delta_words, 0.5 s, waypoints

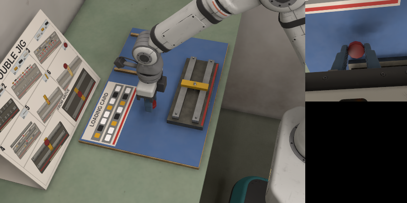R -34 929 753, 0 100 0, 27 0 96, 32. Camera 991, -2 77 63, 100 3 0

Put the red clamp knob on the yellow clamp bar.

R right 42 up 19 away 23 ccw 28 close 32
